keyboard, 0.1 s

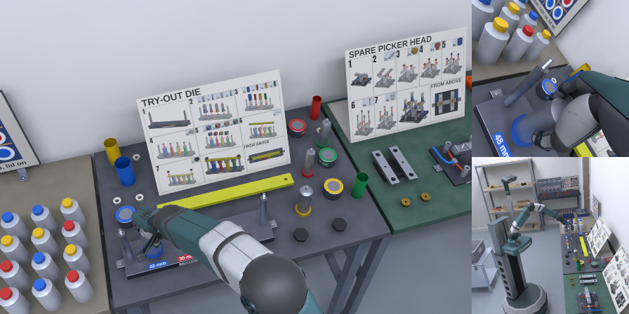R -235 1059 607, -1 100 3, -65 -3 76, 37, tips 15 21 124, 21 73 125, 4 73 125. Base. Camera 1166, -1 77 63, 100 1 0

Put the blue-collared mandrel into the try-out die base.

> r1 q1 x15
